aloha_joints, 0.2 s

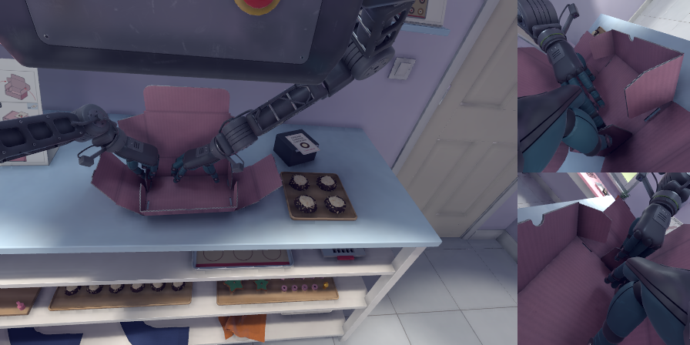R joints 49 30 -120 98 -12 -23 45, 275 -5 36, 25 3 -97, 4 100 4, 96, tips 14 -14 122, 21 107 124, 4 107 125, -12 108 121. L joints -24 27 -22 106 -131 48 96, 275 132 52, 25 0 -97, -2 100 0, 0, tips 15 -40 123, 17 -52 125, 6 -44 63, -10 -42 56. Torso joints 720. Base. Camera -376 -10 624, 74 -21 -64, -16 -98 13
[-0.419, 0.473, -0.392, 1.855, -2.284, 0.834, 1.682, 0.00, 0.015, -0.040, 0.123, 0.017, -0.052, 0.125, 0.006, -0.044, 0.063, -0.010, -0.042, 0.056, 0.853, 0.528, -2.102, 1.713, -0.212, -0.410, 0.781, 1.00, 0.014, -0.014, 0.122, 0.021, 0.107, 0.124, 0.004, 0.107, 0.125, -0.012, 0.108, 0.121, 0.720, 0.000, 0.000, 0.000]

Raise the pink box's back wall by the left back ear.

[-0.411, 0.469, -0.398, 1.835, -2.281, 0.834, 1.676, 0.00, 0.018, -0.060, 0.115, 0.021, -0.031, 0.115, 0.006, -0.044, 0.063, -0.010, -0.042, 0.057, 0.817, 0.663, -2.030, 1.913, -0.250, -0.540, 0.887, 1.00, 0.015, -0.019, 0.119, 0.021, 0.113, 0.121, 0.004, 0.113, 0.122, -0.012, 0.113, 0.118, 0.720, 0.000, 0.000, 0.000]
